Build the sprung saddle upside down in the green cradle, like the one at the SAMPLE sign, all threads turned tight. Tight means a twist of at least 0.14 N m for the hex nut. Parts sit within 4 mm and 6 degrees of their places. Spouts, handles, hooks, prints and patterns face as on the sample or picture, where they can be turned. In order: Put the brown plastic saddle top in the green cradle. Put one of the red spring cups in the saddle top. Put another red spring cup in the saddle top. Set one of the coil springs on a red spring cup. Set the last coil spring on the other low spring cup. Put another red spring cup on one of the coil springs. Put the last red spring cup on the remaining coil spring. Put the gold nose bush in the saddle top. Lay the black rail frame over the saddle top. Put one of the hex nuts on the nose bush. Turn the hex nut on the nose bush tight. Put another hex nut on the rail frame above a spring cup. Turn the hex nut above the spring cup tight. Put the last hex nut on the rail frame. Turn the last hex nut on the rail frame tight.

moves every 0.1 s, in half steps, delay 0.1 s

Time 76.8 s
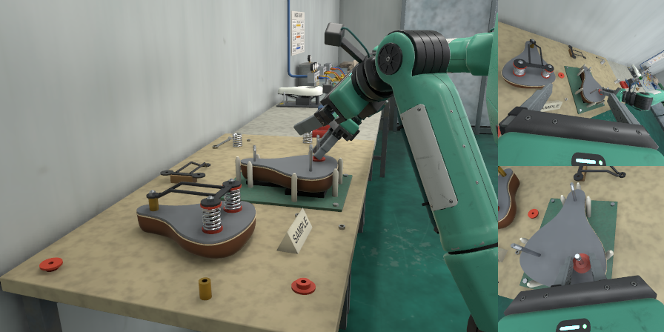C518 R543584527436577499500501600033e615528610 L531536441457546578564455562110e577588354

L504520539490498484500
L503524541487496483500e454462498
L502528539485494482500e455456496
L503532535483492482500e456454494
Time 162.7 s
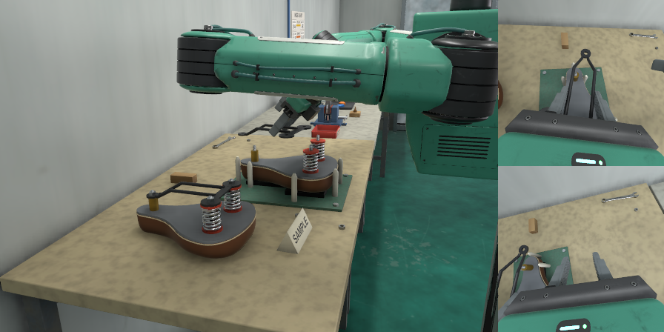C518 R522559570443579521536501593046e613515628 L520564522441574532548501588049e485512442

L547500478498470499500e529456564
L532510485498480499500e523472545
L520514492500488500500e514482528
L508514494501494498500e508486513
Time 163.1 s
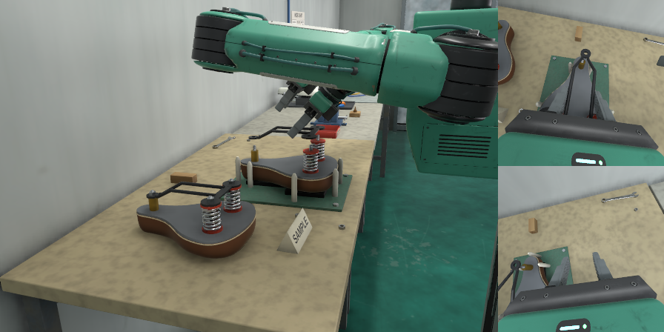C518 R522559570443579521536501593046e613515628 L527566519436574522534501594049e489505453

L504510495e503484503
Le504488501
hold
hold
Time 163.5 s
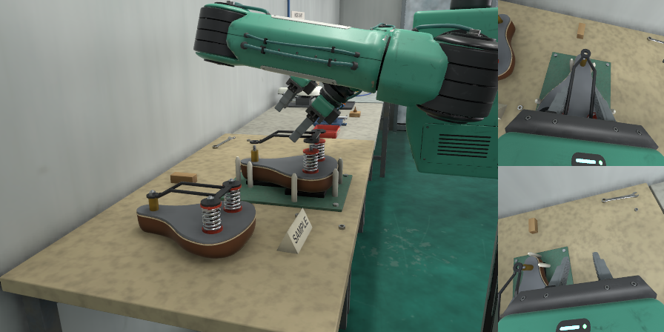C518 R522559570443579521536501593046e613515628 L528568519437574521533501595049e490503454

hold
L501500498e502492501
L501502498e504482501
L501504496e509478505
L501506496499500502500e505482504
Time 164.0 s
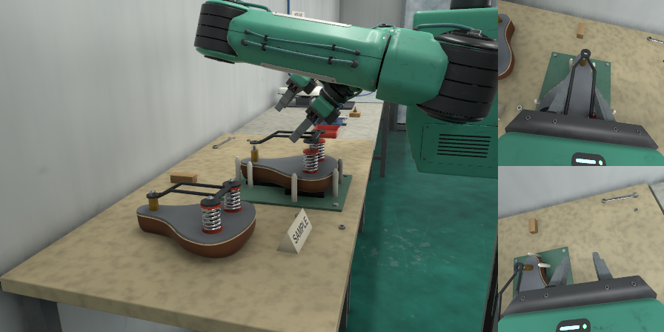C518 R522559570443579521536501593046e613515628 L527569519437574521533501594049e491500454

L499510496e503494503
L499512496e501504503
L501512498e497508501
L501512498e497506501
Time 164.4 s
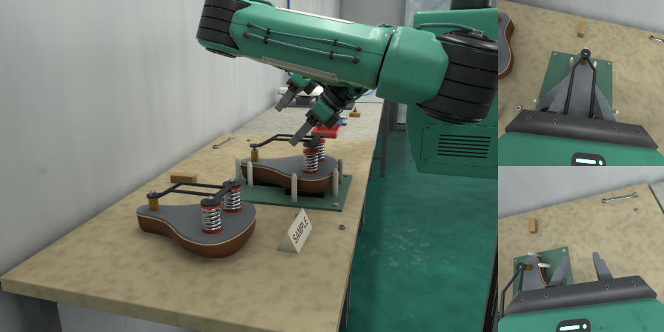C518 R522559570443579521536501593046e613515628 L527571519436574521533501595049e492500455

L501510496
L503506497
L503502499
hold
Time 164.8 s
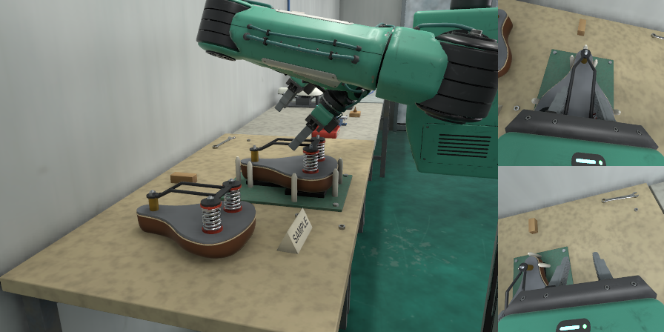C518 R522559570443579521536501593046e613515628 L527573519436574521533501594049e492500456

hold
L501500496500500500511
hold
hold
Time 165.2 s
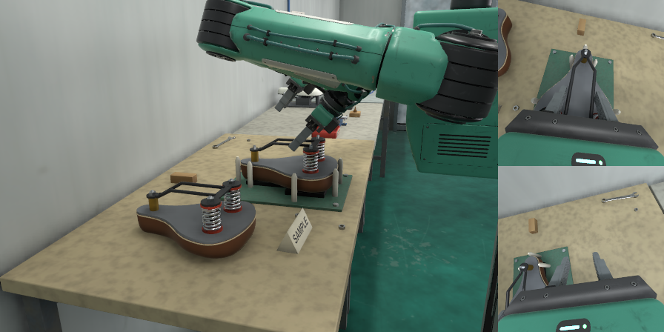C518 R522559570443579521536501593046e613515628 L527574519436574521533501594060e492501456

hold
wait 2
L501488498
L501476496
L501460492499500497500
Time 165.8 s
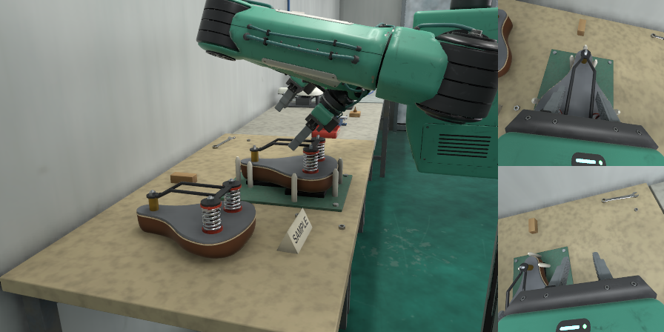C518 R522559570443579521536501593046e613515628 L527571519436574521533501594060e492499455

L501450484498500493500
L499452466496500486500
L498464447492500479500
L497478432490498472500
